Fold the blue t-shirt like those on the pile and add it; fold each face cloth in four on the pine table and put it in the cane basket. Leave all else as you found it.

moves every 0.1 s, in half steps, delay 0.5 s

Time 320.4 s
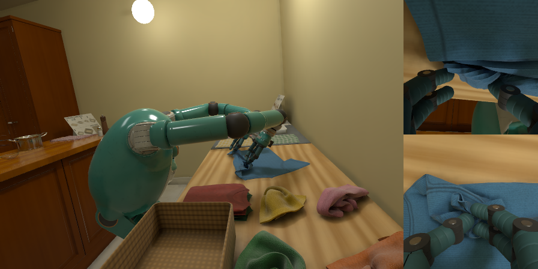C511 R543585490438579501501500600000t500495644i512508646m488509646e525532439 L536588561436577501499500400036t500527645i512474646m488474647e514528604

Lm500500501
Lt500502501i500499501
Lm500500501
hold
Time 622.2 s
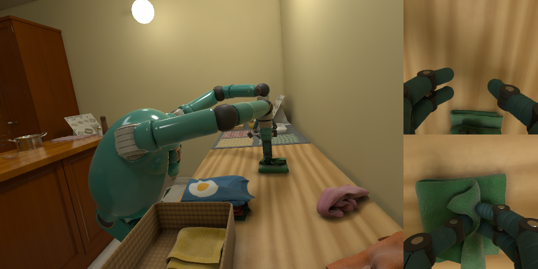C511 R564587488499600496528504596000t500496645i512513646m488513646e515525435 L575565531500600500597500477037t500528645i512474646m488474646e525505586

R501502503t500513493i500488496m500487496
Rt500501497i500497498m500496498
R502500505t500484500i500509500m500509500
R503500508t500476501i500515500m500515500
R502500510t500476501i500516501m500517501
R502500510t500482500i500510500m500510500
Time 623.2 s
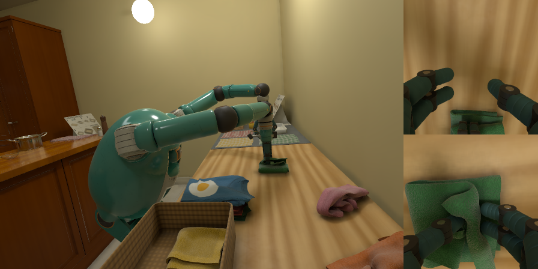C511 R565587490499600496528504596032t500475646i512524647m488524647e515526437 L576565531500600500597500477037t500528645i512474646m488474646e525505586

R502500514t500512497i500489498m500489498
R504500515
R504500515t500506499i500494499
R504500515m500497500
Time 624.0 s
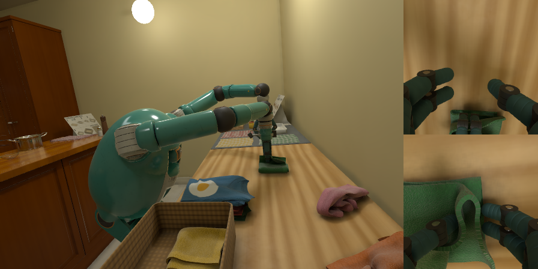C511 R566587496499600496528504596021t500480643i512518645m488518645e515527445 L576565531500600500597500477037t500528645i512474646m488474646e525505586

hold
hold
R501486498t500496500i500504500m500504500
R501472498t500494500i500506500m500506500
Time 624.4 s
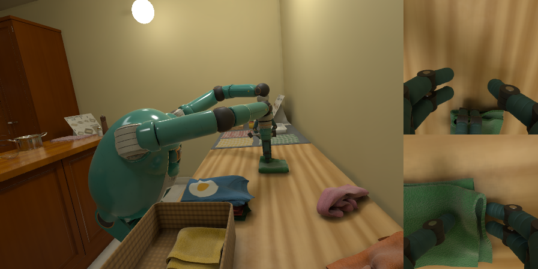C511 R566587497499600496528504596038t500472646i512527647m488527647e514527447 L576565531500600500597500477037t500528645i512474646m488474646e525505586

R498466495
R498468490502500501500
R497472477504500500500
R497476463507500499500e505478441
R496480450510502498500
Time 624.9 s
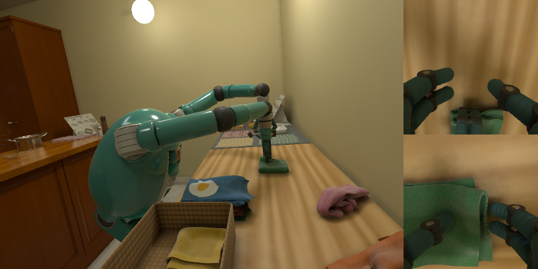C511 R567585497499600496528504596043t500469645i512529647m488530647e514525447 L576565531500600500597500477037t500528645i512474646m488474646e525505586

R495484443510502498500
R495492443510502498500
R497500448510504498500
R499506453510504498500
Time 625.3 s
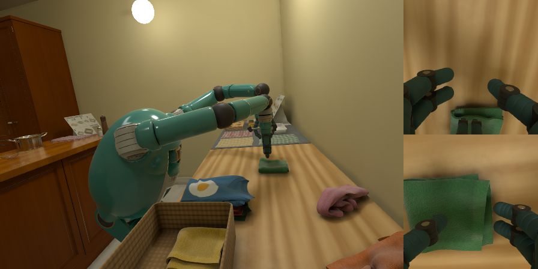C511 R566578493499600498528502596051t500465645i512533647m488534646e515521439 L576565532500600500597500477037t500528645i512474646m488474646e525505586

R502512461511504496500
R501518468511504496500
R501518474510502498500
R500510485
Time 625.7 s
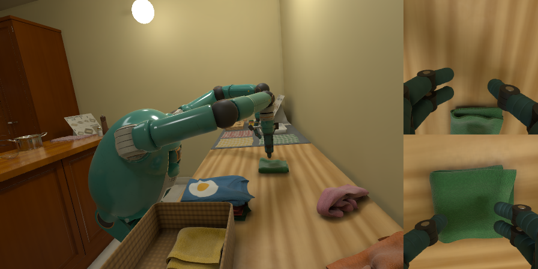C511 R565576481502600505530494595051t500465645i512533647m488534646e514520421 L575565531500600500597500477037t500528645i512474646m488474646e525505586

hold
hold
R502510501
R502522501
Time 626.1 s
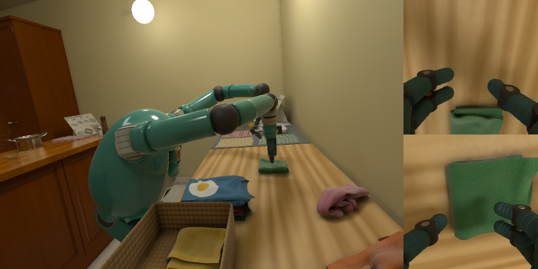C511 R565579473505599514533485593051t500465645i512533647m488534646e512524410 L576565531500600500597500477037t500528645i512474646m488474646e525505586

R499532502
R498536504e499510497
R499532502501498498500
R501524503
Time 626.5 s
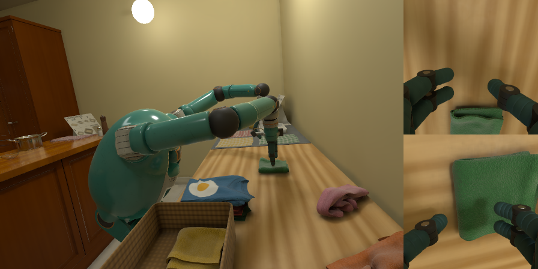C511 R565579472505599515532485593051t500465645i512533647m488534646e512525409 L575565531500600500597500477037t500528645i512474646m488474646e525505586

R500516500
hold
hold
hold
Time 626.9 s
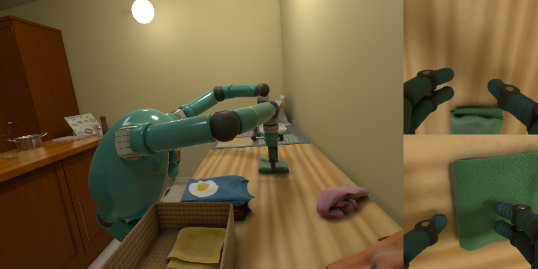C511 R565586473505599515532485593051t500465645i512533647m488534646e512527409 L576565531500600500597500477037t500528645i512474646m488474646e525505586

R500502500
hold
R500504500
R499506502
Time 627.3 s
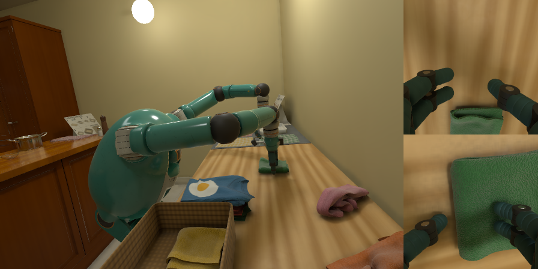C511 R565589473505599515531484594051t500465645i512533647m488534646e512528409 L575565531500600500597500477037t500528645i512474646m488474646e525505586

R501506503
R502504501
R500504500
Ri500501500
hold
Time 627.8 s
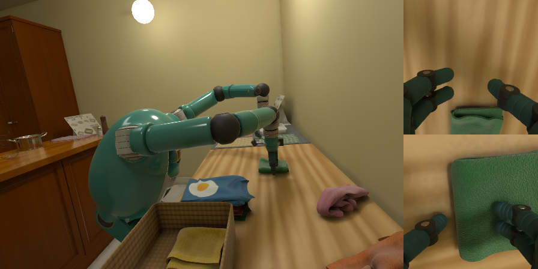C511 R565590473505599515531484594051t500465645i512533647m488534646e512529409 L575565531500600500597500477037t500528645i512474646m488474646e525505586

hold
Rt500505500i500495500m500495500
hold
Rt500505500i500495500
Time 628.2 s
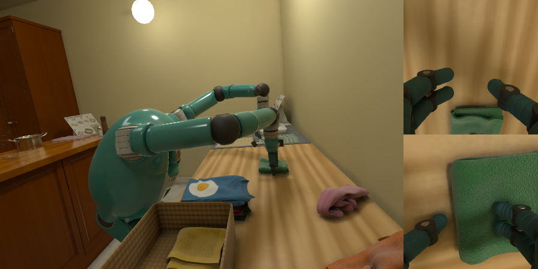C511 R565590473505599515531484594051t500465645i512534647m488534646e512529409 L575565531500600500597500477037t500528645i512474646m488474646e525505586

Rt500505500i500495500m500495500
Rt500505500i500495500m500495500
Rt500505500i500495500m500495500
R500502500t500505500i500495500m500495500
R500504500t500505500i500495500m500495500
Rt500505500i500495500m500495500
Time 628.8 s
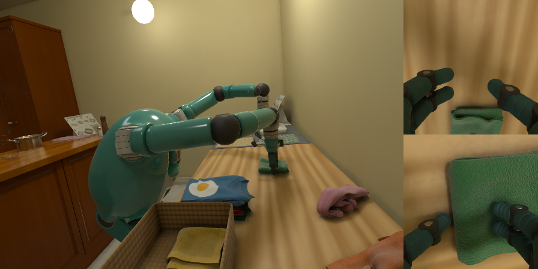C511 R565590473505599515531484594043t500470645i512530647m488530647e512529409 L575565531500600500597500477037t500528645i512474646m488474646e525505586

Rt500505500i500494500m500495500
Rt500505500i500494500m500494500
Rt500505500i500494500m500494500
Rt500505500i500493499m500494499
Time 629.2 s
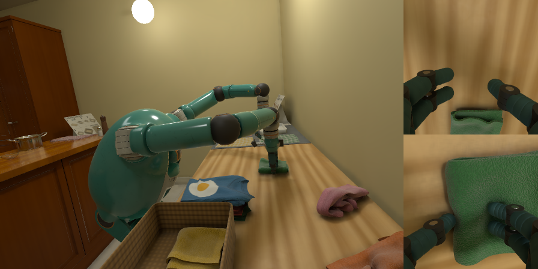C511 R565590473505599515531484594032t500477645i512525647m488525647e512529409 L575565531500600500597500477037t500528645i512474646m488474646e525505586

Rt500505500i500493499m500493499
Rt500506500i500493499
Rt500506500i500493500m500494500
Rt500506500m500494500
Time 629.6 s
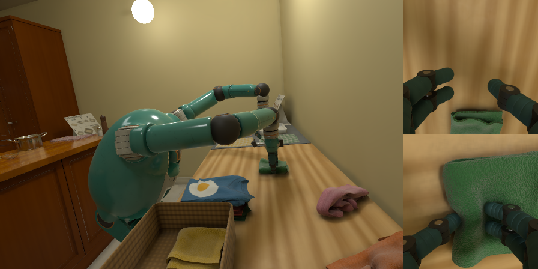C511 R565590473506599515531484594024t500481646i512523647m488522647e512529409 L575565531500600500597500477037t500528645i512474646m488474646e525505586

Rt500506499i500493499m500494499
Rt500507499i500497498m500492499
Rt500505498i500493498m500495498
Rt500511495i500489496m500490496
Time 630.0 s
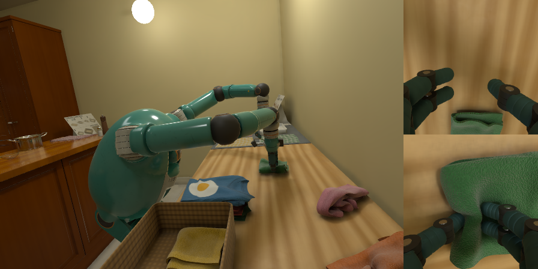C511 R565590473506599515531484594015t500486646i512519647m488518647e512529409 L575565531500600500597500477037t500528645i512474646m488474646e525505586

R499504497t500516491i500484494m500485494
Rt500517491i500483494m500484494
hold
hold
hold
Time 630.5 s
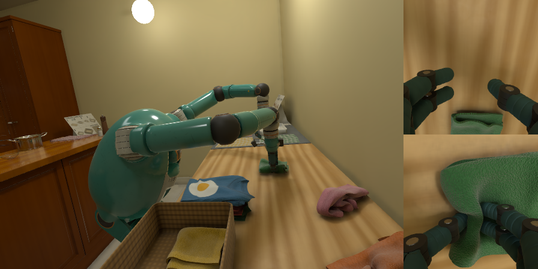C511 R565590473506599515531484594008t500491645i512516647m488516647e512529409 L575565531500600500597500477037t500528645i512474646m488474646e525505586

hold
hold
R501506498
hold
R501504498
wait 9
R500478500
R500454500497500501500
R500440500
R497436501499502502500
R496430498
R495424496500504500500e494456504
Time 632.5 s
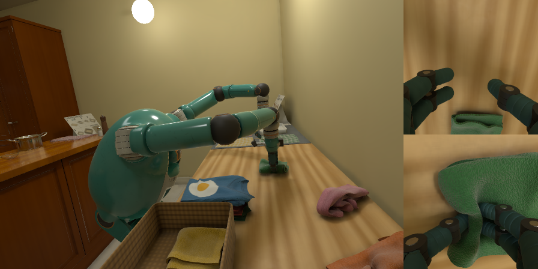C511 R565588473505599515531484594007t500491645i512515647m488516647e512528409 L576565531500600500597500477037t500528645i512474646m488474646e525505586

R493426492500508500500e490454498
R491428485500512500500
R489426466500516500500
R482430448499522502500
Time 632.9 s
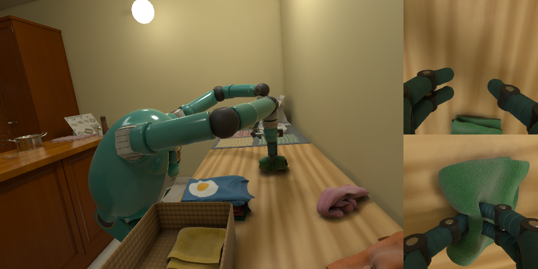C511 R565576473505599514532485593007t500491645i512515647m488515647e512522410 L575565531500600500597500477037t500528645i512474646m488474646e525505586

R478438433500524500500
R475452423500526500500
R473470418500528500500e458480433
R475482414503530499500e453488429
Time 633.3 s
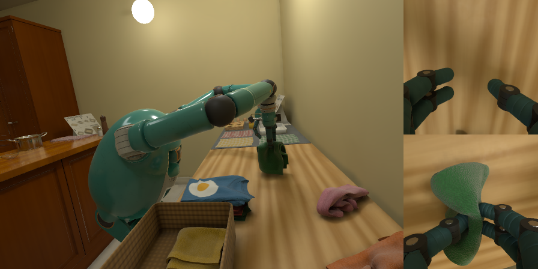C511 R563558469506599514541485590007t500491645i512515647m488515647e509513407 L576565532500600500597500477037t500528645i512474646m488474646e525505586

R476488408503532499500e451496430
R476492402500532500500e447500432
R476492397501532498500e442500434
R475494395503532499500e436502436
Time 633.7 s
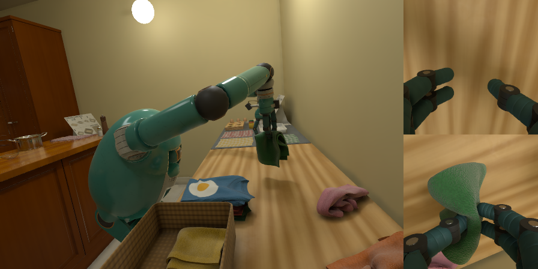C511 R559548455509599512555485582006t500491645i512514647m488515647e501507394 L575565531500600500597500477037t500528645i512474646m488474646e525505586

R476498393503532499500e436502443
R477498395501532498500
R476500397501530498500
R476502397501530498500
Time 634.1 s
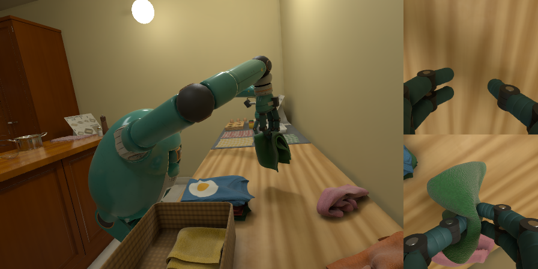C511 R553545434513599511573483566006t500491645i512514647m488515647e489507379 L576565531500600500597500477037t500528645i512474646m488474646e525505586

R476502397499530497500
R476502397499530497500
R474504401501528498500
R476504402502528496500
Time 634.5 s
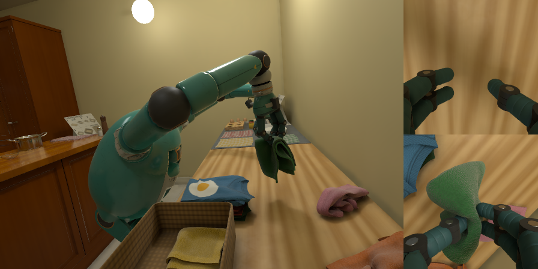C511 R548544410517598509587481546006t500491645i512514647m488515647e475508367 L575565531500600500597500477037t500528645i512474646m488474646e525505586

R475504403500528496500e446500483
R475504405499526497500
R474504407499524497500
R473506409501522498500
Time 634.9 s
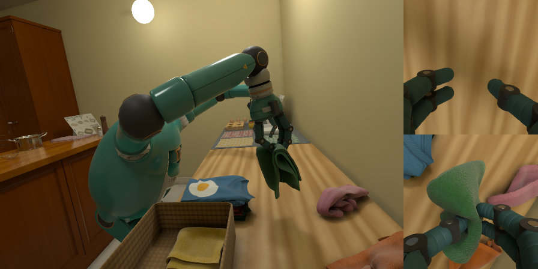C511 R542545385521598505595479523006t500491645i512514647m488515647e462510360 L575565531500600500597500477037t500528645i512474646m488474646e525505586

R475506410500520500500
R475508414498520499500
R475508419498518499500
R475508423498518499500
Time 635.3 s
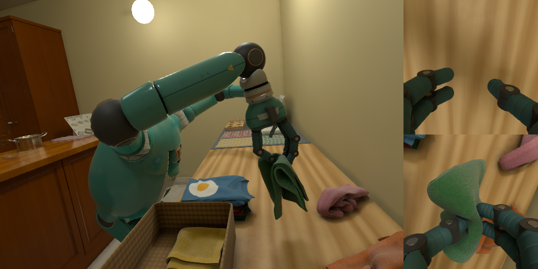C511 R537546363524597500597476504006t500491645i512514647m488515647e452511356 L575565531500600500597500477037t500528645i512474646m488474646e525505586

R475510429499518497500
R474512436501516498500
R473514444500512500500
R470518454500508500500
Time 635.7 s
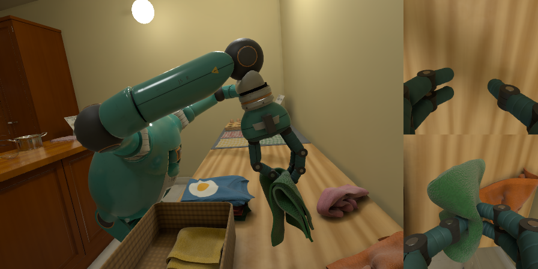C511 R532547346524597497597476492006t500491645i512514647m488515647e446512355 L576565531500600500597500477037t500528645i512474646m488474646e525505586

R464522462
R461524469498502499500
R474516484
hold
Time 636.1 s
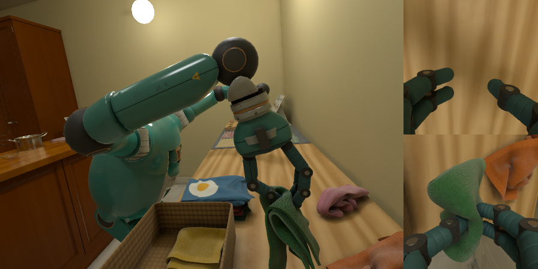C511 R526550331525597494595475480006t500491645i512513647m488515647e442513354 L575565531500600500597500477037t500528645i512474646m488474646e525505586

hold
hold
hold
hold
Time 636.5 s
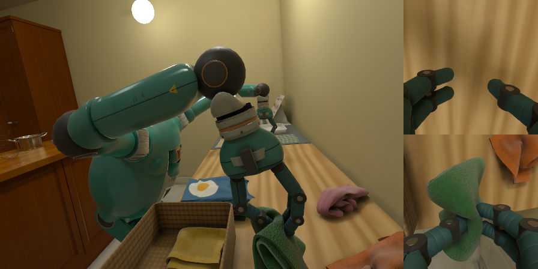C511 R518554323525597493594474478006t500491645i512513647m488515647e436513354 L575565531500600500597500477037t500528645i512474646m488474646e525505586

hold
hold
hold
hold
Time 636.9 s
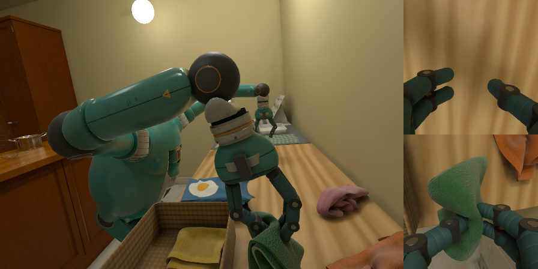C511 R518555323525597493594474478006t500491645i512513647m488515647e436513354 L576565531500600500597500477037t500528645i512474646m488474646e525505586

hold
hold
hold
hold
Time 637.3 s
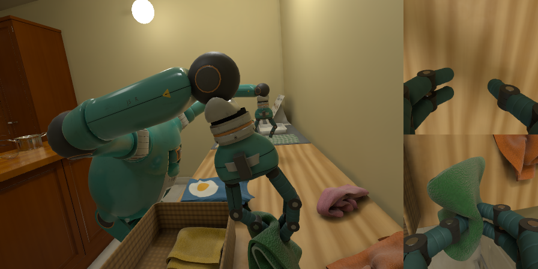C511 R518555323525597493594474478006t500491645i512513647m488515647e436513354 L576565531500600500597500477037t500528645i512474646m488474646e525505586

hold
hold
hold
hold
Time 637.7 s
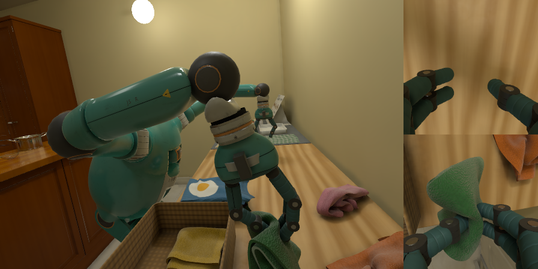C511 R518555323525597493594474478006t500491645i512513647m488515647e436513354 L576565531500600500597500477037t500528645i512474646m488474646e525505586

hold
hold
hold
hold
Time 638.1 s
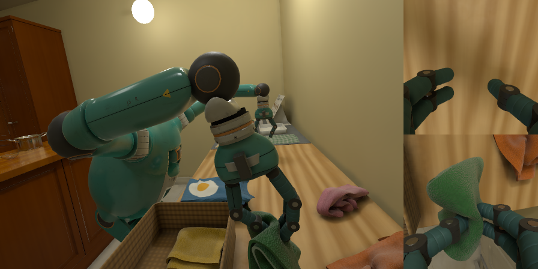C511 R518555323525597493594474478006t500491645i512513647m488515647e436513354 L576565531500600500597500477037t500528645i512474646m488474646e525505586

hold
R498502499
R491508500502500501500
R483514503
R478516505
R475516506
R471518507
R471518507503500499500
R468516508e466506502
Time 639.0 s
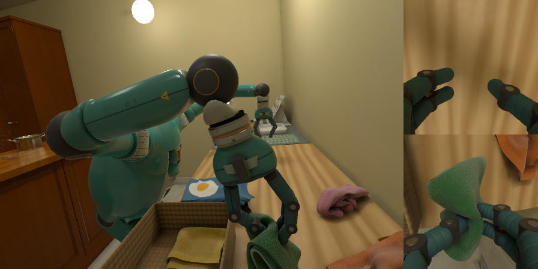C511 R516556323524597494594475478006t500491645i512513647m488515647e434513354 L576565531500600500597500477037t500528645i512474646m488474646e525505586

R466512507e463504505
R464510508e462500507
R461510509
R460508511
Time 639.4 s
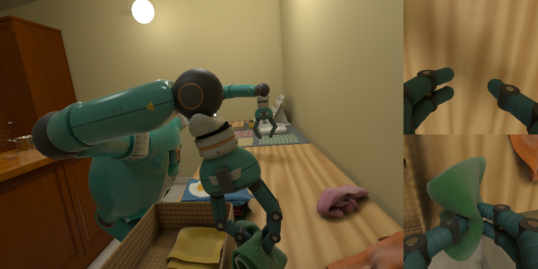C511 R510560325525597494594475478006t500491645i512513647m488515647e426513355 L576565531500600500597500477037t500528645i512474646m488474646e525505586

R456508511
R454508510
R454508510
R454510510
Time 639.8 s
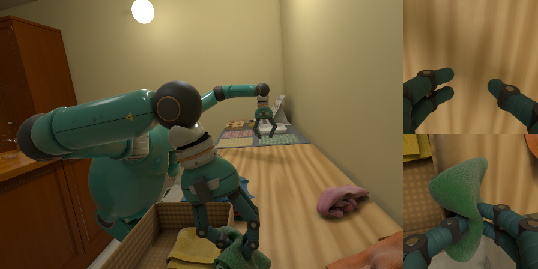C511 R502563327525597495594474478006t500491645i512513647m488515647e418513356 L575565531500600500597500477037t500528645i512474646m488474646e525505586

R456510511
R460514511501500503500e466506513
R465522509
R473532507502500505500
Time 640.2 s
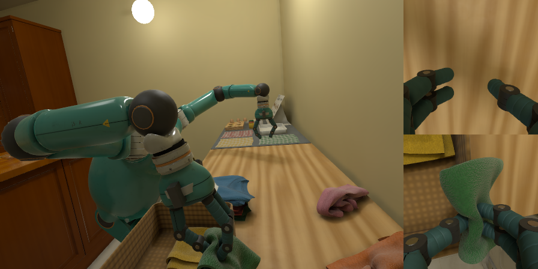C511 R492564329525597494594474478006t500491645i512513647m488515647e408513359 L576565531500600500597500477037t500528645i512474646m488474646e525505586

R476538505501500507500
R479540504501500507500
R480538504501502507500
R482538505503502508500
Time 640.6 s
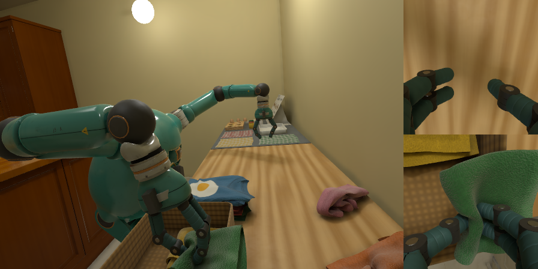C511 R483568331524597495594475478006t500491645i512513647m488515647e400513362 L576565531500600500597500477037t500528645i512474646m488474646e525505586

R483534503503500508500
R481530503501500507500
R478526505501500507500
R477522507502500510500
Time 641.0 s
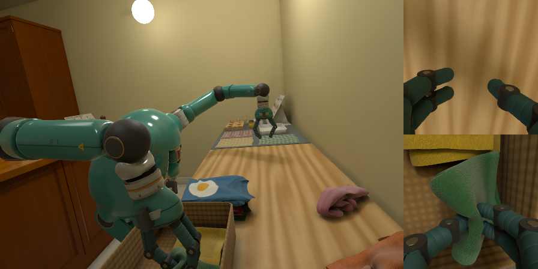C511 R478576333519598496595481477006t500491645i512513647m488515647e398513363 L575565531500600500597500477037t500528645i512474646m488474646e525505586

R478518505502500510500e498504499
R478514505502500510500
R479510504502500510500
R488506503
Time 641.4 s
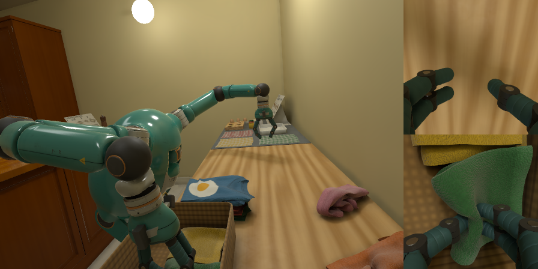C511 R473584334512599498597487477006t500491645i512513647m488515647e398512364 L575565531500600500597500477037t500528645i512474646m488474646e525505586

R497502503501500503500
hold
hold
hold
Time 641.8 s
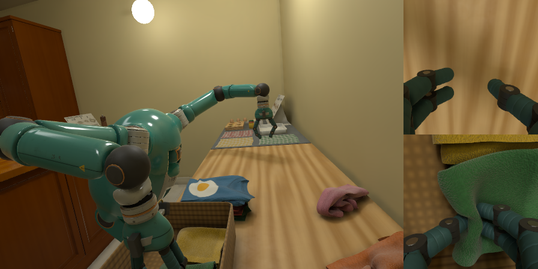C511 R468586335506600499597494477006t500491645i512513646m488514646e398512364 L576565531500600500597500477037t500528645i512474646m488474646e525505586

hold
R498500499t500512494i500490496m500490496
Rt500498498i500501499m500501499
R496500500t500484500i500512500m500511500
R495500502t500481500i500516500m500514500
R495500502t500481500i500516500m500515500
R496498500t500490500i500509500m500508500
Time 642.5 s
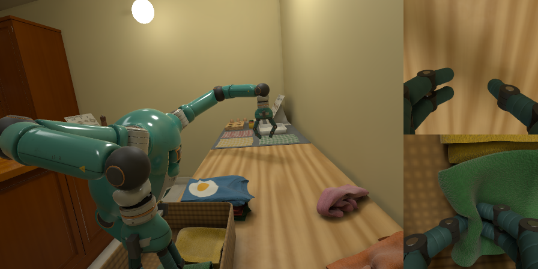C511 R468586335505600499597495477006t500490645i512513646m488514646e398512364 L576565531500600500597500477037t500528645i512474646m488474646e525505586

R496498500t500497500i500503500
R496496500
R496496500
R497496503t500501500
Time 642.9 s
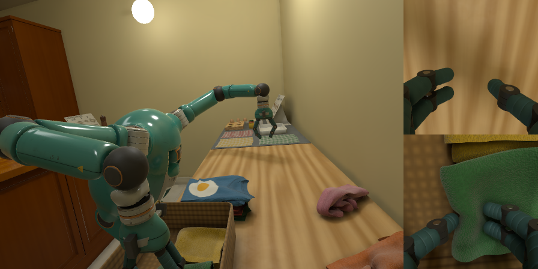C511 R467586335505600499597495477036t500472645i512526646m488526646e397512364 L575565531500600500597500477037t500528645i512474646m488474646e525505586

R497496503
R497496501
R498498499
hold
